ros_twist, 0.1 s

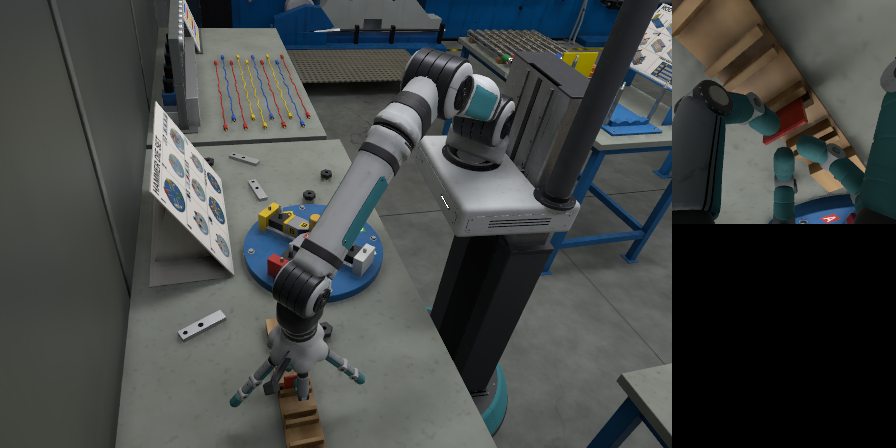R 531 439 57, 0 -7 -100, 8 -99 7, 22, tips 0 -19 132, 113 -36 129, 11 15 133, -11 16 132, -112 -36 130. Base. Camera 602 956 835, -17 -76 -62, -98 16 8

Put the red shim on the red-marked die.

twist: {linear: {x: 0.003, y: -0.008, z: -0.036}, angular: {x: 0.00, y: 0.00, z: 0.00}}
gripper: {position: 0.022}
thumb: {thumb_x: 0.000, thumb_y: 0.000, thumb_z: 0.000}
index: {index_x: 0.000, index_y: 0.000, index_z: 0.000}
middle: {middle_x: 0.000, middle_y: 0.000, middle_z: 0.000}
ring: {ring_x: 0.000, ring_y: 0.000, ring_z: 0.000}
little: {little_x: 0.000, little_y: 0.000, little_z: 0.000}
cmd_vel: {linear: {x: 0.000, y: 0.000}, angular: {z: 0.00}}
